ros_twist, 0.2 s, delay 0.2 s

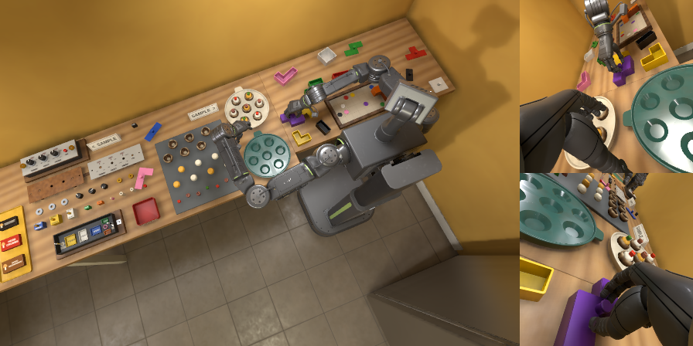R 400 193 869, 0 0 -100, 37 93 0, 29, tips 13 19 105, 17 60 105, 4 60 105, -7 27 56, -16 28 53. L 353 470 972, 0 0 -100, -50 87 0, 81, tips 13 10 103, 18 -89 104, 3 -90 105, -11 -90 102, -24 -88 86. Base. Camera -194 542 2175, 28 -6 -96, -37 -93 -5

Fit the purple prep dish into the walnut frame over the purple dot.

right_twist: {linear: {x: -0.004, y: 0.002, z: -0.001}, angular: {x: 0.02, y: -0.01, z: 1.23}}
right_gripper: {position: 0.027}
right_thumb: {thumb_x: 0.000, thumb_y: 0.000, thumb_z: 0.000}
right_index: {index_x: 0.000, index_y: 0.000, index_z: 0.000}
right_middle: {middle_x: 0.000, middle_y: 0.000, middle_z: 0.000}
right_ring: {ring_x: 0.000, ring_y: 0.000, ring_z: 0.000}
right_little: {little_x: 0.000, little_y: 0.000, little_z: 0.000}
left_twist: {linear: {x: 0.000, y: 0.000, z: 0.000}, angular: {x: 0.00, y: 0.00, z: 0.00}}
left_gripper: {position: 0.081}
left_thumb: {thumb_x: 0.000, thumb_y: 0.000, thumb_z: 0.000}
left_index: {index_x: 0.000, index_y: 0.000, index_z: 0.000}
left_middle: {middle_x: 0.000, middle_y: 0.000, middle_z: 0.000}
left_ring: {ring_x: 0.000, ring_y: 0.000, ring_z: 0.000}
left_little: {little_x: 0.000, little_y: 0.000, little_z: 0.000}
cmd_vel: {linear: {x: 0.000, y: 0.000}, angular: {z: 0.00}}
